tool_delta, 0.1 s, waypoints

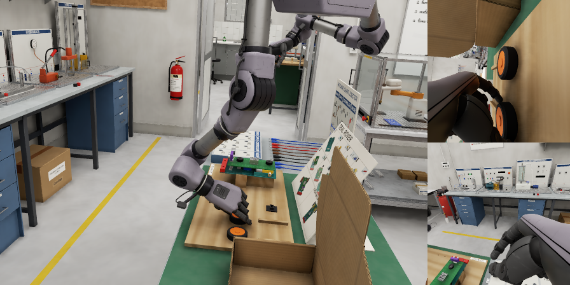R 270 169 1606, -9 79 -61, -99 0 15, 0, tips 15 37 124, 21 56 125, 5 43 74, -11 40 66, -27 38 59. L 111 564 1013, 52 71 48, -74 10 67, 42, tips 15 -7 125, 24 -85 125, 5 -43 74, -11 -40 66, -27 -38 59. Base. Camera 597, 2 31 95, 100 -6 0

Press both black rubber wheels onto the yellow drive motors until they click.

R500500500500500500500t500500500i500500500m500500500r500501499l500500499 L500500500500500502498t500498500i500504500m500500500r500500500l500500500 B500500500
